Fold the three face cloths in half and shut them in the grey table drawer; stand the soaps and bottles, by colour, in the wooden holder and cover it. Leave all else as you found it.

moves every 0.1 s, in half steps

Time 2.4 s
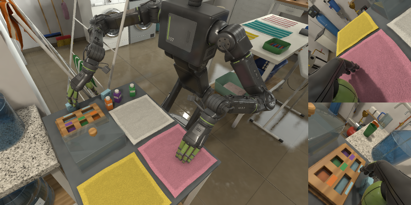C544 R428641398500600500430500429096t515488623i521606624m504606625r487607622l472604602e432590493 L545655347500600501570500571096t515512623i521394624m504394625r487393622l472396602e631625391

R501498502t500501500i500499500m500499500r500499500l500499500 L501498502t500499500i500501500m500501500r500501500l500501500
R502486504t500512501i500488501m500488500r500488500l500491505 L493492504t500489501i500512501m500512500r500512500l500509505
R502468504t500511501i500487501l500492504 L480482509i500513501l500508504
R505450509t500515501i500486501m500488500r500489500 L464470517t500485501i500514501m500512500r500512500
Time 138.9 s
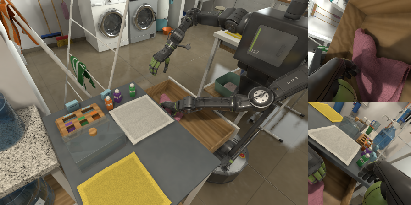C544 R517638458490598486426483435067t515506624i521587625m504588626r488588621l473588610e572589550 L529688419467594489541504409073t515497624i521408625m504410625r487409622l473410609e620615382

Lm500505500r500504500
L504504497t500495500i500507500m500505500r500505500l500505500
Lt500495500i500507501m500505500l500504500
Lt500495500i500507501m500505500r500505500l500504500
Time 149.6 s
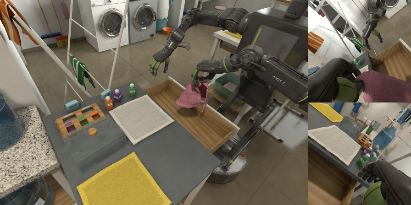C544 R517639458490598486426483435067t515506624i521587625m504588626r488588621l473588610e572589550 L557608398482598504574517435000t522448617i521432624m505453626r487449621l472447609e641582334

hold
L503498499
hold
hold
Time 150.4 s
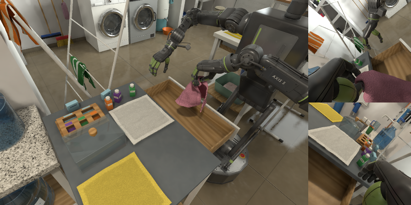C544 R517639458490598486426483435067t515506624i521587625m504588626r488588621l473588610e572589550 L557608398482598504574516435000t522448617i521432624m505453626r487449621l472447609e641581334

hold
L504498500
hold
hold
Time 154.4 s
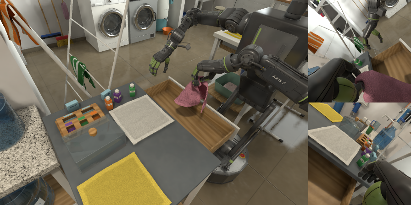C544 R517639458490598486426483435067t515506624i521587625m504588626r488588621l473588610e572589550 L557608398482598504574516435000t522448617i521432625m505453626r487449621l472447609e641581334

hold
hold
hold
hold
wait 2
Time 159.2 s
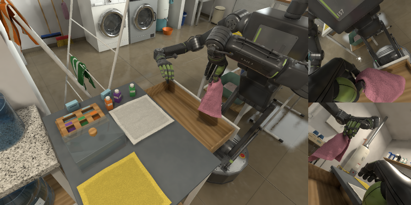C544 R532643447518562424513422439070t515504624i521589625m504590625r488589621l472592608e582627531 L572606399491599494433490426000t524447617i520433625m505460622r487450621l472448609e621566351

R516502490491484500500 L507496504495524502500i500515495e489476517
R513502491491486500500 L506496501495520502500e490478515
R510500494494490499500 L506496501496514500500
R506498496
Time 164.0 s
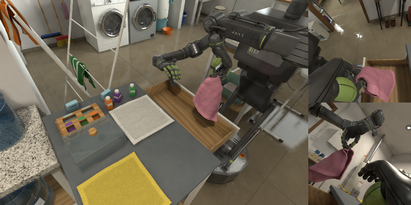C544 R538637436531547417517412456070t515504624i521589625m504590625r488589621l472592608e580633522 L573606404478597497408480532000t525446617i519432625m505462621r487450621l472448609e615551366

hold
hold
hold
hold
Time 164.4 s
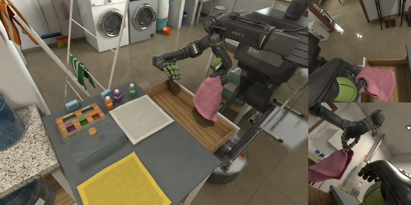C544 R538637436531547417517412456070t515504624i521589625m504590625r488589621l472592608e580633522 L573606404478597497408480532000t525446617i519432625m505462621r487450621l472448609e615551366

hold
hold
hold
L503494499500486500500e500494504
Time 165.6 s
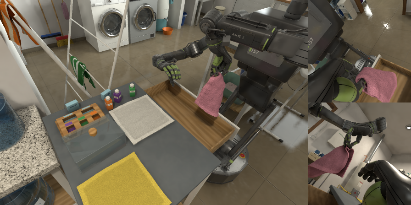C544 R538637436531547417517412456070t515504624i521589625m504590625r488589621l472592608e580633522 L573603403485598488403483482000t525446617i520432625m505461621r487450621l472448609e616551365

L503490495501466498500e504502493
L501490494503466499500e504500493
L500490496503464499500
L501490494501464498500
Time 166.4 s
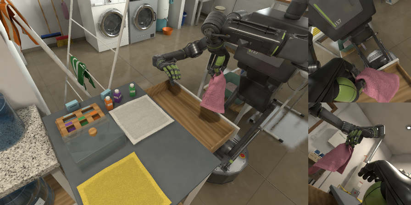C544 R538637436531547417517412456070t515504624i521589625m504590625r488589621l472592608e580633522 L572600400494599485424486437000t524446617i520432625m505460621r487450621l472448609e619552359

L500490491503466499500
L498490490503466499500
L498492490503464499500
L498492490503464499500
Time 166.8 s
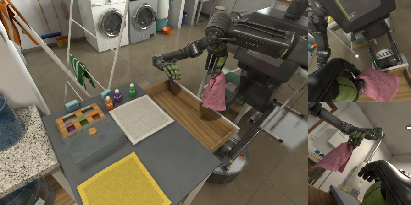C544 R538637436531547417517412456070t515504624i521589625m504590625r488589621l472592608e580633522 L571598398501599486446489416000t524446617i520432625m505460621r487450621l472448609e622551355

L498492490504464500500
L498492490504464500500e519494480
L499492488503464499500
L499490488503466499500
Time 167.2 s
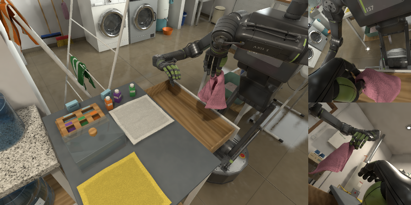C544 R538637436531547417517412456070t515504624i521589625m504590625r488589621l472592608e580633522 L570597397504599489468491406000t523446617i520432625m505460621r487450621l472448609e626550350

L497492487502466501500
L497492487502464501500
L497492487503464499500
L497492487503464499500e521490484
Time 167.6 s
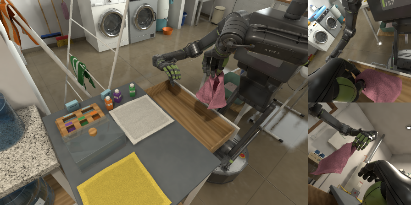C544 R538637436531547417517412456070t515504624i521589625m504590625r488589621l472592608e580633522 L569595394508599492497492400000t523446617i520432625m505459622r487450621l472448609e631549345

L497492487503464499500e523486485
L498490490502466501500
L498490490504464502500
L497492487502464501500
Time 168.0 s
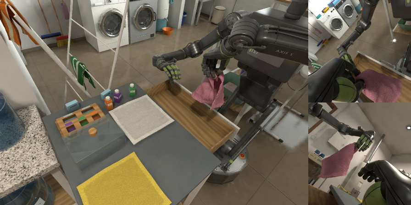C544 R538637436531547417517412456070t515504624i521589625m504590625r488589621l472592608e580633522 L568594392510599496520494402000t523447617i521432625m505459622r487450621l472448609e636547342

L497492487502464501500
L496490489501464503500e525480490
L496490489501464503500e524478492
L497490487502466501500e523480494
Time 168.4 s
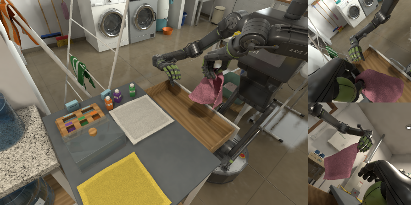C544 R538637436531547417517412456070t515504624i521589625m504590625r488589621l472592608e580633522 L566592389510600500550495413000t523447617i521432625m505459622r487450621l472448609e642543339

L497492487502466501500
L496492487501464503500
L496492487501464503500
L497490487502464501500
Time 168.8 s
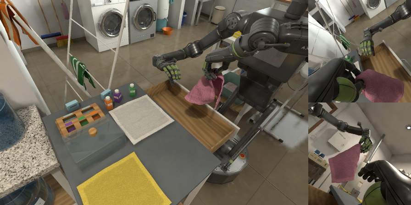C544 R538637436531547417517412456070t515504624i521589625m504590625r488589621l472592608e580633522 L565591387508600503571496430000t523447617i521432625m505459622r487450621l472448609e647539338

L497490487502464501500e517470506
L496492487502464501500e518468509
L496492489502466501500e513472509
L499494493502480501500e508484506
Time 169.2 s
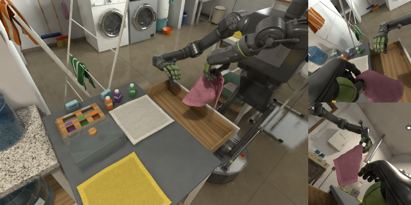C544 R538637436531547417517412456070t515504624i521589625m504590625r488589621l472592608e580633522 L563590384507600506587497451000t523447617i521432625m505458622r487450621l472448609e650532340

hold
hold
hold
hold
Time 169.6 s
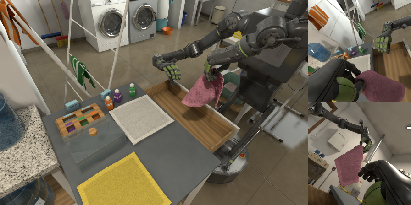C544 R538637436531547417517412456070t515504624i521589625m504590625r488589621l472592608e580633522 L563590384507600507588497453000t523447617i521432625m505458622r487450621l472448609e651532340

hold
hold
L502496496500492500500
L502494492500482500500
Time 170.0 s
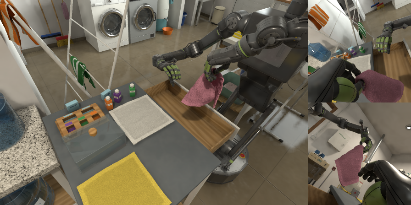C544 R538637436531547417517412456070t515504624i521589625m504590625r488589621l472592608e580633522 L563590384507600507589497455000t523447617i521432625m505458622r487450621l472448609e651531340

L501490489500474500500
L499488488499468502500
L497488487499464502500
L498488486500464500500e506456532
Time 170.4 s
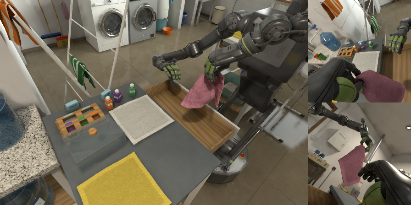C544 R538637436531547417517412456070t515504624i521589625m504590625r488589621l472592608e580633522 L562588381505600508597497476000t523447617i521432625m505458622r487450621l472448609e654524344

L498488486500464500500t497485491
L499488488500464500500
L501488489500464500500
L501488489500464500500
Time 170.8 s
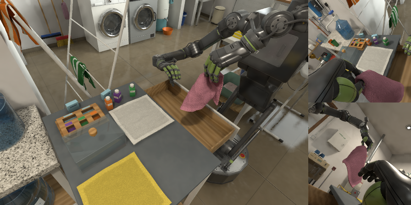C544 R538637436531547417517412456070t515504624i521589625m504590625r488589621l472592608e580633522 L561586379503600509600497500000t522447617i521432625m505458622r487450621l472448609e655515352

L501488489499464502500e500476531
L500488491499464502500e497484523
L502488492500464500500e496486522
L504488493500464500500e493488523
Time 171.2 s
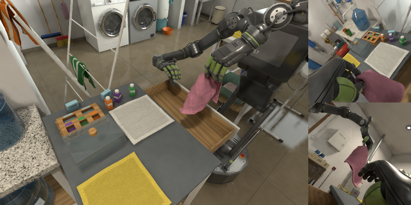C544 R538637436531547417517412456070t515504624i521589625m504590625r488589621l472592608e580633522 L560584376500600509595497530000t522447617i521432625m505458622r487450621l472448609e655511358

L504488496500464500500e494490521
L506488496500464500500e491492518
L506488496501464498500e490496515
L504488496503464499500e487500512
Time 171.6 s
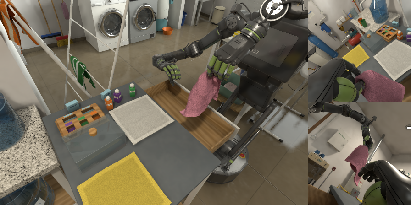C544 R538637436531547417517412456070t515504624i521589625m504590625r488589621l472592608e580633522 L561582375498600509584497554000t522447618i521432625m505458623r487450621l472448609e654509362

L504488496503464499500e487502509
L506488496503464499500e486502506
L507488499503464499500e484504505
L506488496503464499500e482508504
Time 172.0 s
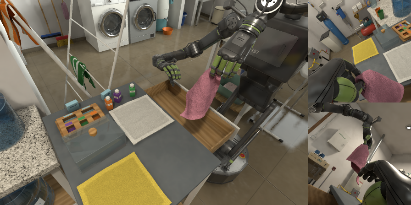C544 R538637436531547417517412456070t515504624i521589625m504590625r488589621l472592608e580633522 L561579374496599510566495575000t522447618i521432625m505458623r487450621l472448609e651509363

L506488496503464499500e480510504
L506488496503464499500e480510504
L506488496503464499500e478510504
L505488498503466499500e476512504
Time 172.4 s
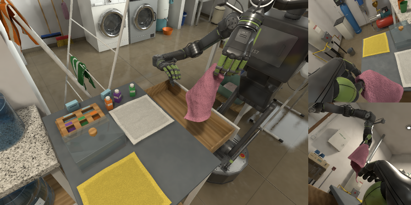C544 R538637436531547417517412456070t515504624i521589625m504590625r488589621l472592608e580633522 L562577374494599510543493590000t522447618i521432625m505457623r487450621l472448609e647511364

L505490498503464499500e475512505
L505490498503464499500e476508513
L505490498503464499500
L504490500503464499500e475508514
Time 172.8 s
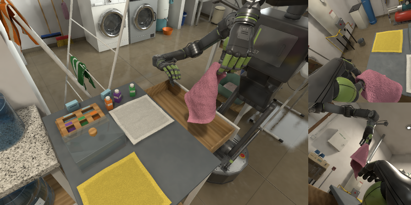C544 R538637436531547417517412456070t515504624i521589625m504590625r488589621l472592608e580633522 L562575373492599510521491597000t522447618i521432625m505457623r487450621l472448609e643513366

L505492498503464499500e474516507
L505494498503464499500
L505492498502466501500
L506492501502466501500
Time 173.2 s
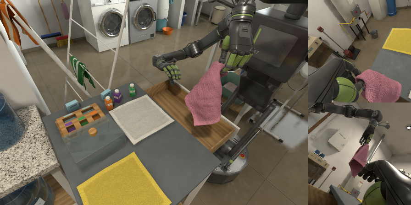C544 R538637436531547417517412456070t515504624i521589625m504590625r488589621l472592608e580633522 L562574373490599510494490599000t522448618i521432625m505457623r487450621l472448609e638515368

L506492501504464502500e479512510
L506494501504464502500e475520501
L506494501502464501500e476522499
L506494501502464501500e475524501
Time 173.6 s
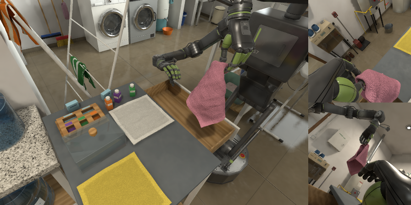C544 R538637436531547417517412456070t515504624i521589625m504590625r488589621l472592608e580633522 L563573374486599508465488593000t522448618i521432625m505457623r487450621l472448609e634518369

L507494504504464502500e476526499
L507494504504464502500e477526497
L508494502504464502500e478524500
L508494502502464501500e479522503
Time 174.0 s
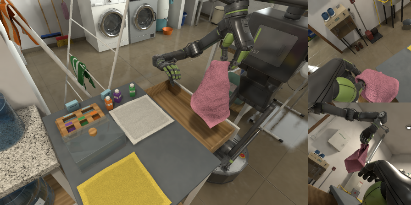C544 R538637436531547417517412456070t515504624i521589625m504590625r488589621l472592608e580633522 L563572374483598506441485579000t522448618i521432625m505457623r487450621l472448609e629523368

L507494504502464501500e484510514
L507496504504466502500e490496524
L507496504504472502500e496494522
L505496503502480501500e494498517
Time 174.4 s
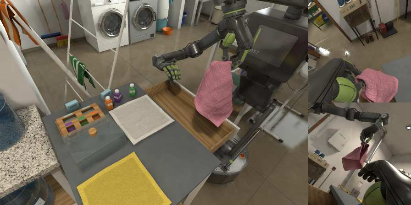C544 R538637436531547417517412456070t515504624i521589625m504590625r488589621l472592608e580633522 L564571375481598503423483562000t522448618i521432625m505457623r487450621l472448609e627524372

L504496500
L504498500500496500500
hold
hold
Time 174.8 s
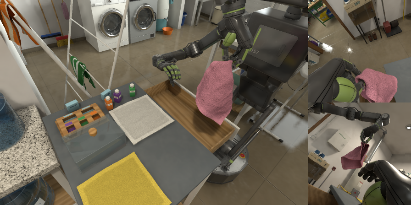C544 R538637436531547417517412456070t515504624i521589625m504590625r488589621l472592608e580633522 L564571375481598502420483558000t522448618i521432625m505457623r487450621l472448609e627523373

hold
hold
hold
hold
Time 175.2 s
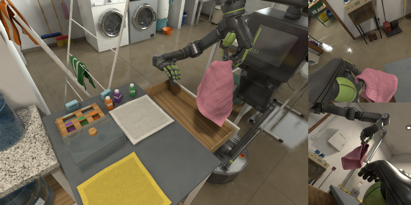C544 R538637436531547417517412456070t515504624i521589625m504590625r488589621l472592608e580633522 L564571375481598502420483558000t522448618i521432625m505457623r487450621l472448609e627523373

hold
hold
hold
hold
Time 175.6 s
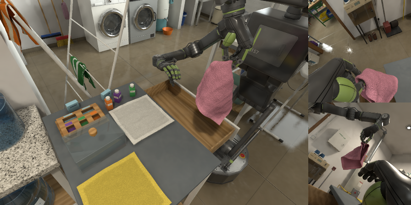C544 R538637436531547417517412456070t515504624i521589625m504590625r488589621l472592608e580633522 L564571375481598502420483558000t522448618i521432625m505457623r487450621l472448609e627523373

hold
hold
hold
hold
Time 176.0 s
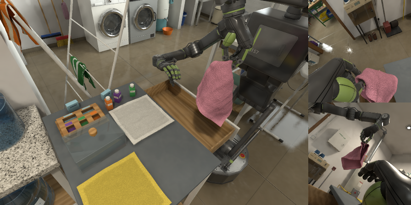C544 R538637436531547417517412456070t515504624i521589625m504590625r488589621l472592608e580633522 L564571375481598502420483558000t522448618i521432625m505457623r487450621l472448609e627523373

hold
hold
hold
hold
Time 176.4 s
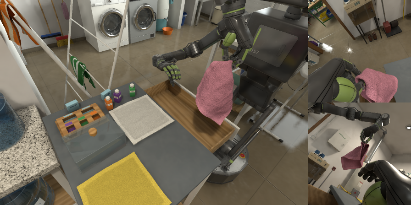C544 R538637436531547417517412456070t515504624i521589625m504590625r488589621l472592608e580633522 L564571375481598502420483558000t522448618i521432625m505457623r487450621l472448609e627523373

hold
R502498496
R501500489504502496500
R499504475508506488500
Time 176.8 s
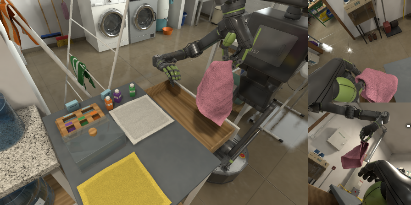C544 R538637435532548418514412454070t515504624i521589625m504590625r488589621l472592608e580633521 L564571375481598502420483558000t522448618i521432625m505457623r487450621l472448609e627523373

R495508457513510482500e499512479
R490510439517514475500e501518467
R486508426520520470500e500520460
R481504412520524465500e501520453
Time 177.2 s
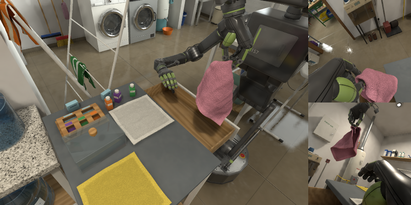C544 R534640421532552421490419443070t515504624i521589625m504590625r488589621l472592608e580636515 L564571375481598502420483558000t522448618i521432625m505457623r487450621l472448609e627523373

R477496403514528462500e500522446
R475482398511532461500e500522442
R473468397504536460500e502520438
R474452400495536462500e503516436
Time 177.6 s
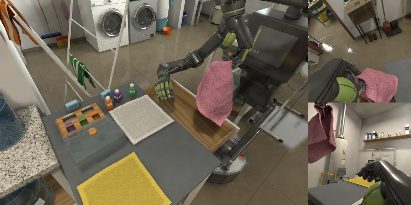C544 R528635398529547416454430445070t515504624i521589625m504590625r488589621l472592608e579640503 L564571375481598502420483558000t522448618i521432625m505457623r487450621l472448609e627524373

R475438407487536464500e502512434
R478426418480532468500e503508436
R484418429474528471500e501506440
R490420444474524476500e502504447
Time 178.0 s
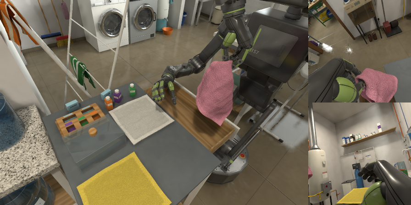C544 R523622383520530407431437465070t515504624i521589625m504590625r488589621l472592608e579642489 L564571375481598502420483558000t522448618i521432625m505457623r487450621l472448609e627523373

R495424457474518480500e503502454
R499434470478512487500e503500463
R502456483484508492500e502500474
R504474493490504497500e501500485
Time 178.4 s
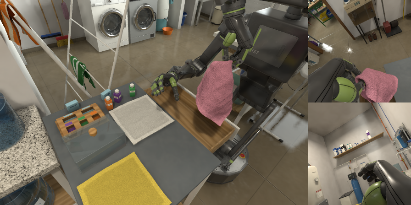C544 R522608375512513402421441483070t515504624i521589625m504590625r488589621l472592608e580642482 L564571375481598502420483558000t522448618i521432625m505457623r487450621l472448609e627523373

R504488497496502498500e501500494
Re499498497
hold
hold
hold
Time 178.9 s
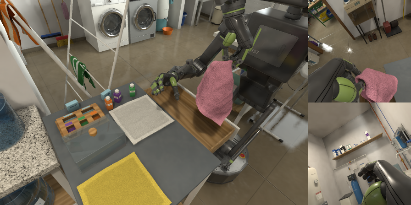C544 R522607375512511401420442484070t515504624i521589625m504590625r488589621l472592608e580642481 L564571375481598502420483558000t522448618i521432625m505457623r487450621l472448609e627523373

hold
hold
Re490496506
Re480490517
Re474486521
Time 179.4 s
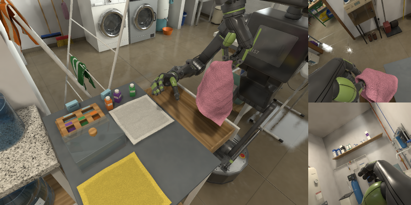C544 R522607375512511401420442484070t515504624i521589625m504590625r488589621l472592608e578642483 L564571375481598502420483558000t522448618i521432625m505457623r487450621l472448609e627523373

R503500499498500499500t500513500i500488500m500488500r500488500l500488501
R504504497496502494500
R504510493495504488500t500513500i500488500m500488500r500488500l500488500e520512483
R504514491492506485500t500510500i500488500m500488500r500488500l500491499e530516475
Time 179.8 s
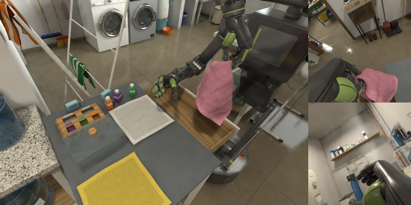C544 R522608374510507401417446488045t515517624i521577625m504577625r488577622l472578609e578642483 L564571375481598502420483558000t522448618i521432625m505457623r487450621l472448609e627523373

R506518492491506482500t500509500i500489500m500489500r500490500l500491500e534516477
R506518492492506480500t500508500i500495500m500496500r500495500l500495500e526510484
R505518494489506481500t500502500i500497500m500496500r500497500l500496500
R510516494487506482500m501500500e486494515
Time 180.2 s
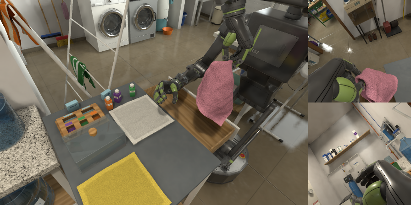C544 R522613372506498400409459495029t515525624i521569625m504569625r488569622l472571609e584644480 L564571375481598502420483558000t522448618i521432625m505457623r487450621l472448609e627523373

R512516495487506482500t500505499i500495499m500497500e465486530
R513514497486504484500t500502500i500499500m500499500
R514514498486504484500t500508498i500496499m500498499
R517510497485504486500t500499500i500501500m500501500
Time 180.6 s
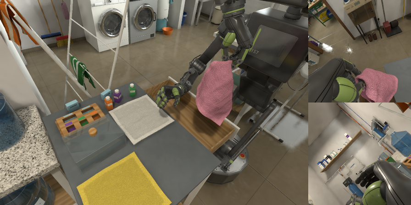C544 R524616372501486401405470503022t515529623i521565625m504567625r488568622l472570609e580643484 L564571375481598502420483558000t522448618i521432625m505457623r487450621l472448609e627523373

R520510496483504485500i500501500m500500501
R521510497482502487500
R523508498481500488500
R524504501481500488500
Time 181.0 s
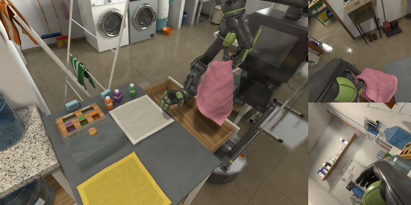C544 R528618372498475403402479507026t515526624i521567625m504567626r488568622l472570609e582643484 L564571375481598502420483558000t522448618i521432625m505457623r487450621l472448609e627523373

R528504503481500488500
R530502502480498490500
R530500502479498492500
R532500503479496492500
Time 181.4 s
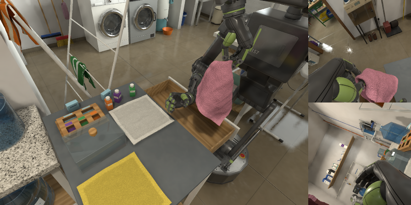C544 R534618372496459409401489509026t515526624i521567625m504567626r488568622l472570609e584644483 L564571375481598502420483558000t522448618i521432625m505457623r487450621l472448609e627523373

R534500504479494492500
R534498504479494494500
R536498504479494494500
R536496504480494495500
